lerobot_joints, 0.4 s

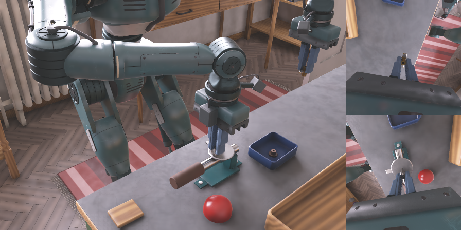R joints 84 27 -91 91 -96 87 -27, 484 -96 91, 0 -1 -100, 100 0 0, 11. L joints 109 55 -112 108 -82 81 -40, 442 261 153, 0 0 -100, -100 0 0, 13. Torso joints 357. Base. Camera 896 -541 586, -65 51 -57, 62 79 0
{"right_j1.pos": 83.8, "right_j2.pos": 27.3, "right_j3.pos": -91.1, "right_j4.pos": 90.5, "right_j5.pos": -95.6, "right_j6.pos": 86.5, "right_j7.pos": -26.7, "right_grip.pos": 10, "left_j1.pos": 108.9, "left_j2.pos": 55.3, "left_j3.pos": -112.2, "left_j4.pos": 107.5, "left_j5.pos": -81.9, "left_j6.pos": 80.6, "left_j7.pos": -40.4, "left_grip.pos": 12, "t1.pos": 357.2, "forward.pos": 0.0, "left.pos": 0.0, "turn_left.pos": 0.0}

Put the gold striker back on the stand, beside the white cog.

{"right_j1.pos": 83.3, "right_j2.pos": 27.3, "right_j3.pos": -91.4, "right_j4.pos": 90.3, "right_j5.pos": -96.0, "right_j6.pos": 86.0, "right_j7.pos": -26.9, "right_grip.pos": 0, "left_j1.pos": 108.8, "left_j2.pos": 55.2, "left_j3.pos": -112.2, "left_j4.pos": 107.4, "left_j5.pos": -81.8, "left_j6.pos": 80.6, "left_j7.pos": -40.5, "left_grip.pos": 0, "t1.pos": 357.2, "forward.pos": 0.0, "left.pos": -0.1, "turn_left.pos": 0.0}
